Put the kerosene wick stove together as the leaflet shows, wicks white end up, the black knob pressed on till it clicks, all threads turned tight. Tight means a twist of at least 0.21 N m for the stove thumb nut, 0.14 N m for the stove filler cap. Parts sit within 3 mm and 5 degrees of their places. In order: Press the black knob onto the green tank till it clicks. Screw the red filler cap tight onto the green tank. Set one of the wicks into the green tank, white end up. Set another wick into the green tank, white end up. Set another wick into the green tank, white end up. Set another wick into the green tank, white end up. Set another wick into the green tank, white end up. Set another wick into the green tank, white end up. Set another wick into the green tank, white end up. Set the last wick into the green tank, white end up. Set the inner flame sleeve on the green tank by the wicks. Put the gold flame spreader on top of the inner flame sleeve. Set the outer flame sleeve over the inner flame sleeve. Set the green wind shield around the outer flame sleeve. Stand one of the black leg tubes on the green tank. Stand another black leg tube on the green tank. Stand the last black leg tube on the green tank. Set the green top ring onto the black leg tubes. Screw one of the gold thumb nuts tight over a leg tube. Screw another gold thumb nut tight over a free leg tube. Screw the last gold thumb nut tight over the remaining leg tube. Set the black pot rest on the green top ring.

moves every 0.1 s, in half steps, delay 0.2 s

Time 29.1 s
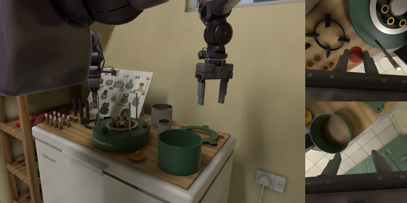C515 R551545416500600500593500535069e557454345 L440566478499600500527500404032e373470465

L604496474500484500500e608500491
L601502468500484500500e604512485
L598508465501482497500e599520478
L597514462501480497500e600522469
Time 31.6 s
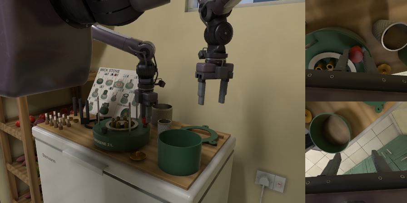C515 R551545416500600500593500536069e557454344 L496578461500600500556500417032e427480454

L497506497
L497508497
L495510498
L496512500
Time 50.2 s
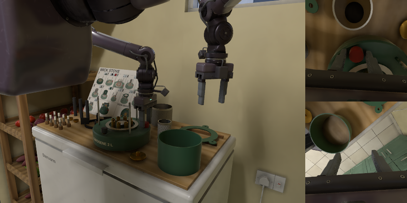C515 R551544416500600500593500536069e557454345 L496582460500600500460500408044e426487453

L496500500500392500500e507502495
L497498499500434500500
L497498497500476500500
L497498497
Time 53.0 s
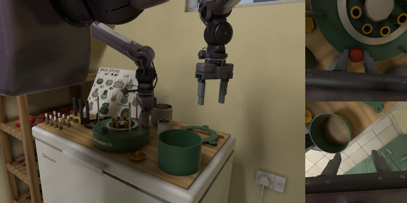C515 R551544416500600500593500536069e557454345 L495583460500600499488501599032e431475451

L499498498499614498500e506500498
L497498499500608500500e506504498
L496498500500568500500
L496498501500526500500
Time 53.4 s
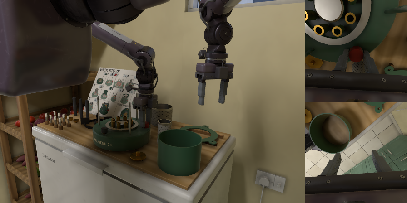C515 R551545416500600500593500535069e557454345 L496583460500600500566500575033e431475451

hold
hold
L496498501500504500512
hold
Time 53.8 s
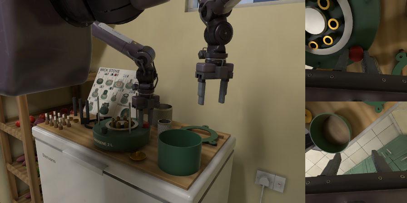C515 R551544416500600500593500536069e557454345 L496583460500600500585501553032e431475451

hold
hold
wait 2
L497496497
L497492497
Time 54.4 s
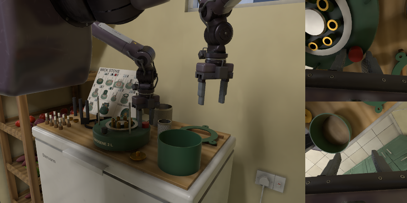C515 R551545416500600500593500535069e557454345 L496582460500600500585500552044e431474451

L497476497
L496462500500496500500
L494458500500480500500
L490464502500460500500
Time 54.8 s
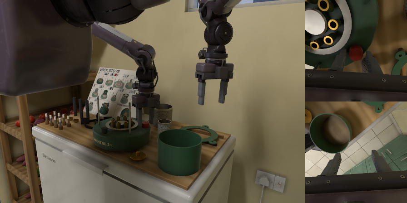C515 R551545416500600500593500535069e557454345 L496580460500600500586500551044e431473451

L472462511500434500500
L454456520500412500500
L433458533500402500500
L414468538500400500500
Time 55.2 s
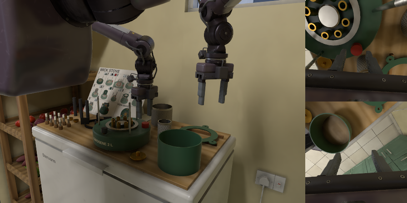C515 R551545416500600500593500536069e557454345 L493572461500600500566500575044e426469454

L404478540500406500500e412488533
L402484539500412500500e415488525
L402488535500418500500e409498521
L401494533500424500500e413492513
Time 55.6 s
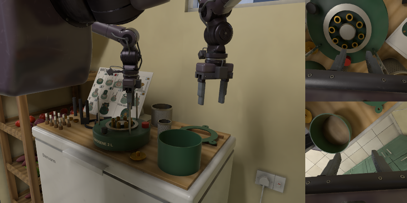C515 R551545416500600500593500536069e557454345 L476565470500600500499500600044e407468463

L398498530500426500500e414492506
L397500528500428500500e415504502
L396504524498428501500e412510496
L395506522498428501500
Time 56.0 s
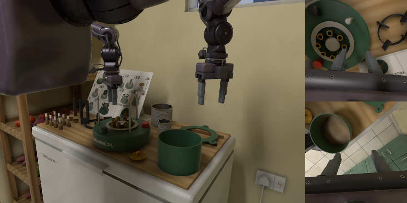C515 R551544416500600500593500536069e557454344 L458563477501600500448500585044e386466466

L393508519501428502500
L394510514501428502500
L395514512500424500500
L396518509500420500500
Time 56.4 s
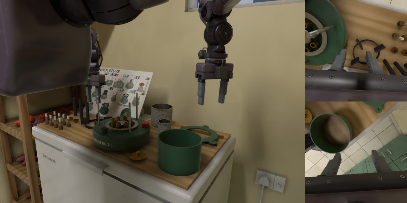C515 R551544416500600500593500536069e557454344 L432564483500600500408500539044e365468463

L396524505500416500500
L400526503500410500500e435512461
L411532499498402501500
L428534498501400502500
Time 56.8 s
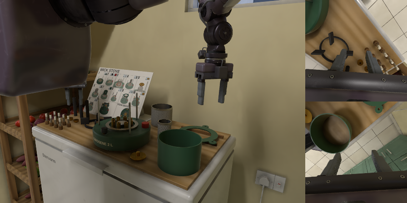C515 R551544416500600500593500535069e557454344 L409569485501600500402501478044e346473456

L452532498501412502500
L476528499500430500500
L490526497500458500500
L497522497500482500500
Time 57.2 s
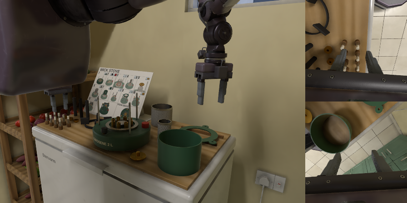C515 R551544416500600500593500535069e557454345 L393576485500600500441500419044e336476448

L501512497
hold
hold
hold
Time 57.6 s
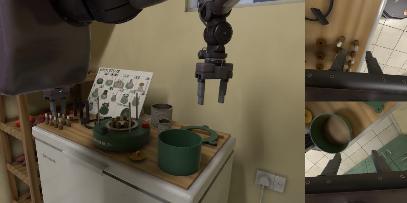C515 R551544416500600500593500536069e557454345 L392581485500600499459500409044e336478449

hold
hold
L503498497
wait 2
L499498498
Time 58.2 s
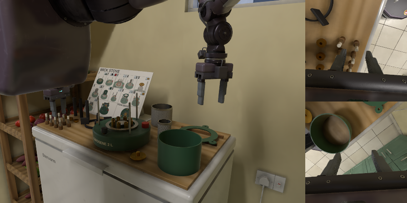C515 R551544416500600500593500535069e557454345 L392581485500600500459500409044e336478449

hold
L499502498500500500478
L499516496501498502500
L499530496
L497534497
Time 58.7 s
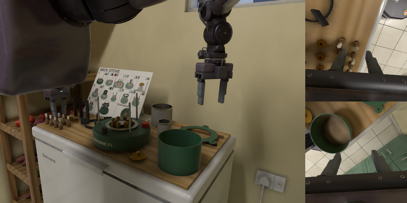C515 R551544416500600500593500536069e557454345 L392581485500600500459500409044e337478449

L497532499
L499518498
hold
hold
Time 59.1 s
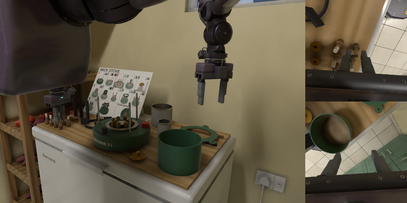C515 R551544416500600500593500536069e557454345 L392589485499600500460499409022e339480450

hold
hold
hold
L499500498500500500486
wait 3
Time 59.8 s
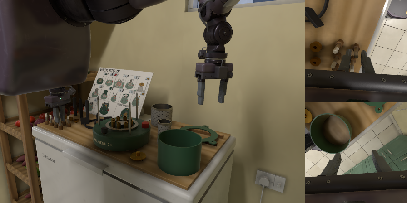C515 R551544416500600500593500535069e557454345 L392589485499600500460500409022e339481451

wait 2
L499498498
hold
L499496498
L499490498
L499472498
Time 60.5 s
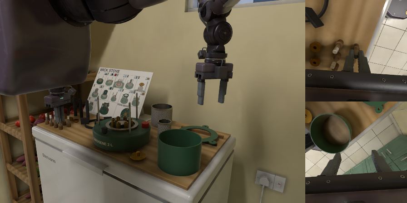C515 R551544416500600500593500536069e557454345 L392589485499600500459500409009e339481451

L501454497
L514444499502504499500
L532444498500508500500
L559446498500514500500
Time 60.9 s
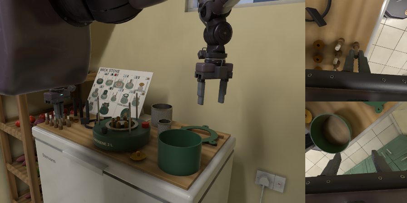C515 R551544416500600500593500536069e557454345 L392583485500600500459500409009e337479449

L587450496500520500500
Re500500504 L600458492500524500500e573482548
L603464489500526500500
L604468485500526500500e585476541
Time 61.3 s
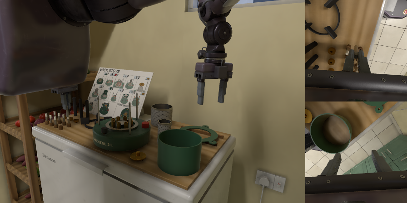C515 R551544416500600500593500535069e557454345 L404572485500600500450500413009e343477454

L603472478500526500500e594462536
L601474477500526500500e602456528
L599478473500526500500
L601480468500526500500
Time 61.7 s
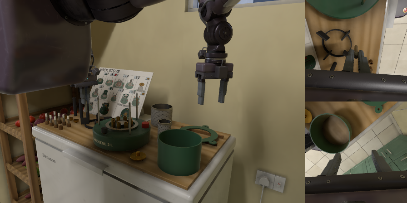C515 R551544416500600500593500535069e557454345 L428565482500600500434500425009e361470462

L599484463499526498500e599476506
L597484457499526498500e603474498
L596486455502526499500e598486493
L594494450500526500500e594496488
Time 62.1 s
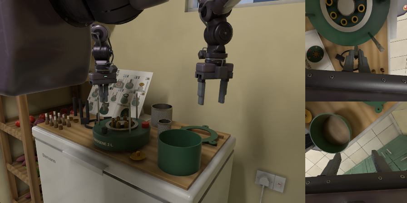C515 R551545416500600500593500535069e557454344 L450561475500600500420500440009e382464466

L590498449499526498500
L574506453499522498500
L554514463500516500500
L529522480502508499500
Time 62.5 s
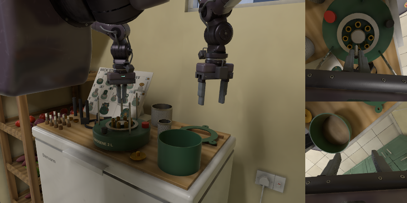C515 R551545416500600500593500535069e557454344 L472559465500600500410500457009e403462463

L508528493
L497518499499500498500
hold
hold
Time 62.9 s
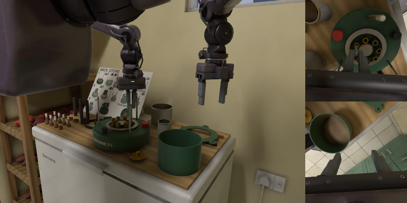C515 R551545416500600500593500535069e557454345 L480564460500600501407500464009e412466461

hold
hold
hold
L495500498
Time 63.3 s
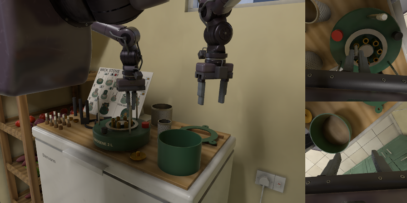C515 R551544416500600500593500536069e557454344 L480565460500600500407500464009e412466461

L493500499
hold
L496498500
hold
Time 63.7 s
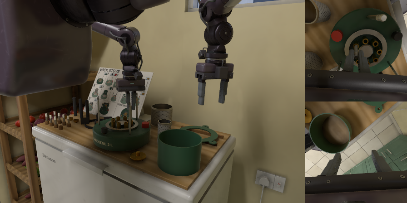C515 R551545416500600500593500535069e557454344 L480565460500600500407500464009e411466461

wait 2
L496502501
L496504501503500501500
hold
L497504499
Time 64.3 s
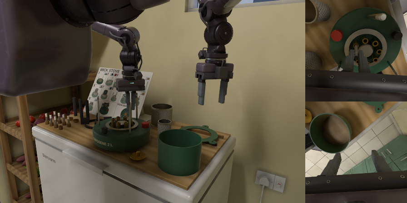C515 R551545416500600500593500536069e557454344 L480565460500600500407500464009e411466461

L497508499
L497510499
L497510499
L497510499
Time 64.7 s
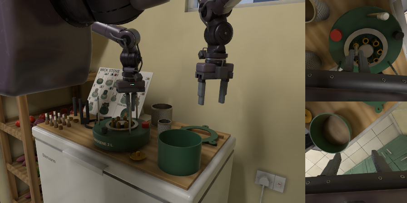C515 R551545416500600500593500536069e557454344 L480567460499600501407500464009e412467461

L497510499
L496510500
L496510500
L497510499
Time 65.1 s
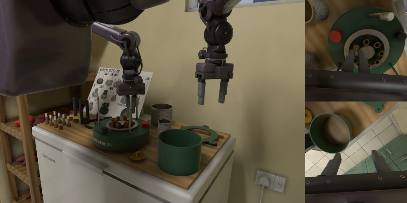C515 R551545416500600500593500535069e557454345 L480569460499600501407500464009e413468461

L497510499
L496510500
L496510500
L497510499
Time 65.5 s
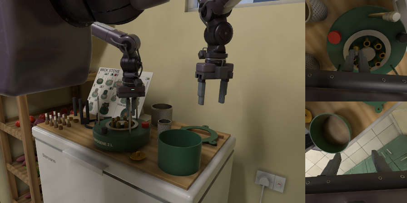C515 R551545416500600500593500536069e557454344 L480572460499600501407500464009e413470461

L497506499
hold
hold
L497498497500502500513
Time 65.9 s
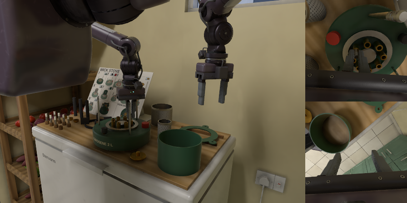C515 R551545416500600500593500535069e557454344 L480574460499600501407500464009e413471461

hold
hold
hold
hold
hold
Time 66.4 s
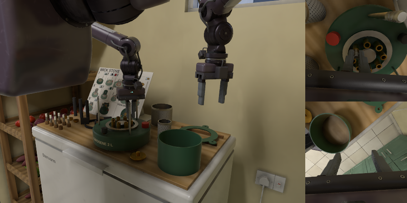C515 R551545416500600500593500536069e557454345 L480574460499600501406500465017e413471461

L497498499
L497492499
L497474499
L496460500502498499500
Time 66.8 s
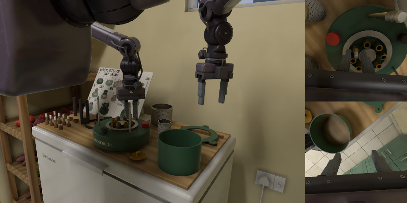C515 R551545416500600500593500536069e557454345 L480574460499600501406500465022e413471461

L488460507502496499500
L476466516500494500500e483480505
L453478534498486501500e463482510
L430488552500480500500
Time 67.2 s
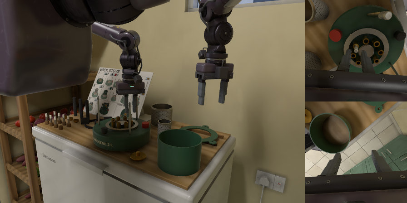C515 R551545416500600500593500535069e557454344 L479567461499600502407500464022e411468461

L417496557500476500500
L411498557499474498500
L407504554499474498500
L406506550500474500500
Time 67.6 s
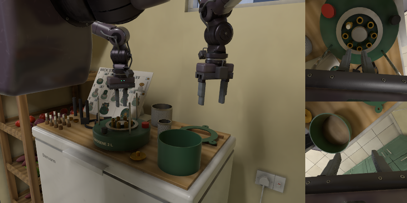C515 R551545416500600500593500535069e557454345 L466564471499600502413500451022e398465465

L406508544498474501500e431502500
L404510540500474500500e431500495
L403512537500474500500
L401514533500474500500
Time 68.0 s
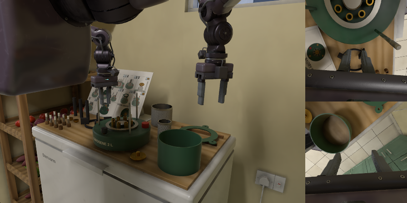C515 R551544416500600500593500536069e557454344 L446565482500600500424500435022e380466466

L400518529500474500500
L399520523500474500500
L398522519500474500500
L401524516500476500500e443510475
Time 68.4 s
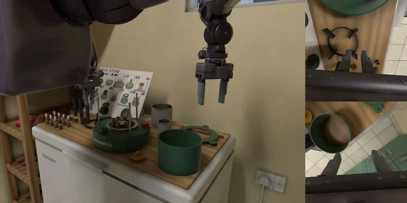C515 R551544416500600500593500536069e557454344 L424569490500600500439500421022e363468463

L414530511500478500500e452510478
L431532506500482500500e465514484
L460532503e487512494
L485528500e506510504
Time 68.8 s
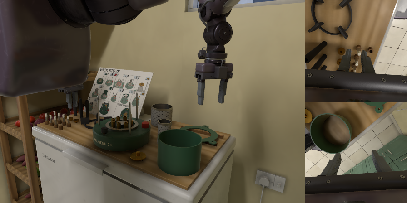C515 R551544416500600500593500536069e557454344 L403575494500600500455500411022e348471457

L499516498
hold
hold
L499498496500498500500
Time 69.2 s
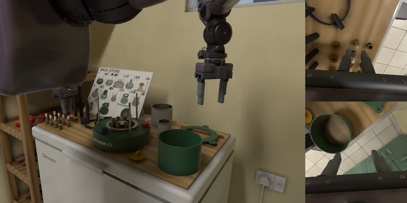C515 R551544416500600500593500535069e557454345 L398581495500600500458500409022e347473456

hold
hold
hold
hold
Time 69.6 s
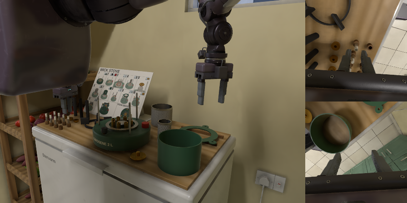C515 R551544416500600500593500536069e557454345 L398581494500600500459500409022e347473456

L501498497
hold
L501498497
hold
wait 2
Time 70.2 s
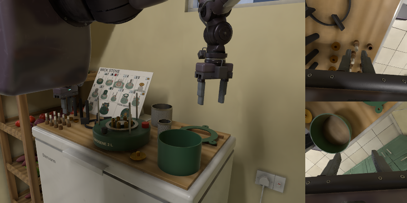C515 R551544416500600500593500536069e557454345 L398581494500600500459500409022e347473456

L499516498
L499532496e507526508
L499536496
L499532498502500499500
L501518497
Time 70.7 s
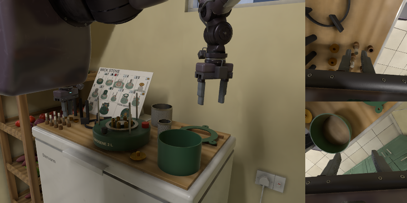C515 R551544416500600500593500535069e557454345 L398586494500600500459499409022e348475457

hold
hold
hold
L499498498500500500485
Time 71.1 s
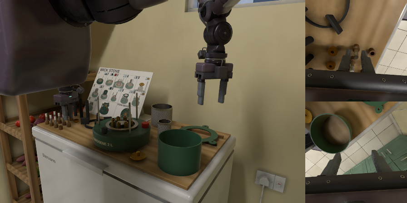C515 R551544416500600500593500536069e557454345 L398589494500600500459500409022e348478457

hold
hold
hold
hold
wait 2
